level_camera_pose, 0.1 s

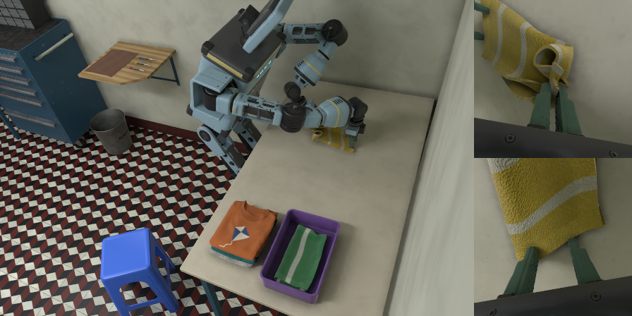R 368 1317 1346, 0 100 0, 48 0 88, 40. L 198 1283 1459, 43 88 -22, -84 47 25, 8. Base. Camera 2118, -10 70 70, 99 13 0
R592829586500600500548500588040 L549821615543588478416547525008 B500500500

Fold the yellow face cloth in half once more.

R592830586500600500548500588040 L549821615542588478418547533048
